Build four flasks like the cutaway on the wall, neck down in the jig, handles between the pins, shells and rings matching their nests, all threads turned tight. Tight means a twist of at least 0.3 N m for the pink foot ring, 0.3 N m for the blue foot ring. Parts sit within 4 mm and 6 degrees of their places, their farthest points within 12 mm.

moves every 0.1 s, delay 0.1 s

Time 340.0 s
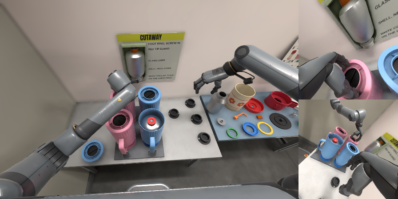C552 R570623359500600501401499515060t517508624i527585625m506585625r487540567e617566274 L461640368501600499536498407075t517500623i528409625m506409625r487460566e416609275

L498509500501555501500
L499509500501555500500t499494501
L498509500502553499500
L497509500502552499500t500493501
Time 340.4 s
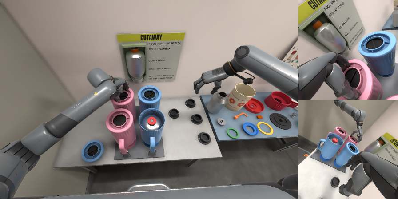C552 R570623359500600501401499515060t517508624i527585625m506585625r487540567e617566274 L461640367500600497457497410075t517501623i528409625m506409625r487460566e400599274

L497509501501553499500t501492501
L498509501500554498500
L499509501500554497500t501492501
L501508501500555497500t501491501
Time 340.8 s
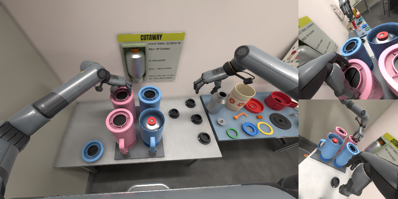C552 R570623359500600501401500515060t517508624i527585625m506585625r487540567e617566274 L460640367498600498406497466075t516500623i528409625m506409625r487460566e398587285

L501508501500555497500
L500508500500553497500t501490501
L500508499499535497500
hold
